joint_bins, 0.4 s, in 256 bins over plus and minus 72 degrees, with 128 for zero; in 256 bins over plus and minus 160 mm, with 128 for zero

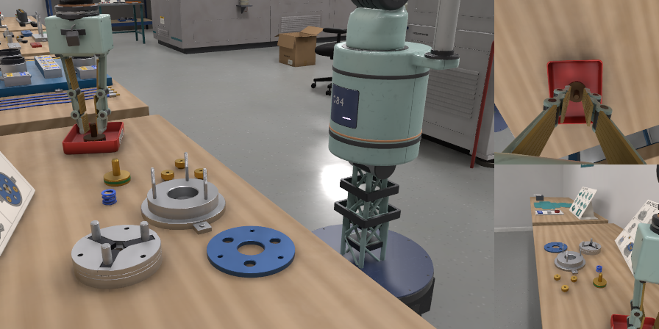R joints 0 50 91 0 39 -59, 886 3 903, 0 0 -100, 86 -51 0, 28. Torso joints 163. Camera 1084 1135 1231, -44 -82 -37, -88 48 -1

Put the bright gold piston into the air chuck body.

127 124 127 128 134 129 41 128
